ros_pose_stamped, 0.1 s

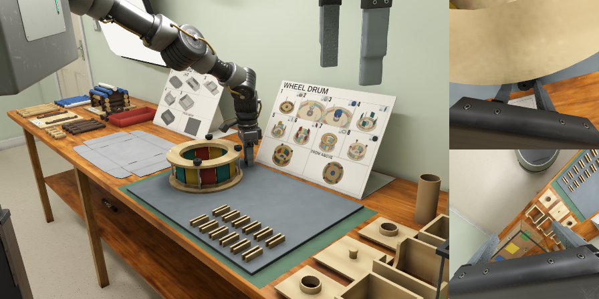R 540 -284 472, 0 0 -100, 0 100 0, 110. L 539 537 23, 0 0 -100, -6 100 0, 42. Base. Camera 358 -732 552, 7 93 -35, 99 -10 -6
right_pose: {position: {x: 0.5398, y: -0.2841, z: 0.4718}, orientation: {x: 0.000, y: 1.000, z: 0.000, w: 0.000}}
right_gripper: {position: 0.1100}
left_pose: {position: {x: 0.5391, y: 0.5369, z: 0.0228}, orientation: {x: 0.029, y: -1.000, z: 0.001, w: 0.002}}
left_gripper: {position: 0.0418}
base: {forward: 0.0000, left: 0.0000, turn_left: 0.000}

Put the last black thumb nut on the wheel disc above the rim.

right_pose: {position: {x: 0.5397, y: -0.2842, z: 0.4716}, orientation: {x: 0.000, y: 1.000, z: 0.000, w: 0.000}}
left_pose: {position: {x: 0.5388, y: 0.5369, z: 0.0225}, orientation: {x: 0.029, y: -1.000, z: 0.000, w: 0.001}}
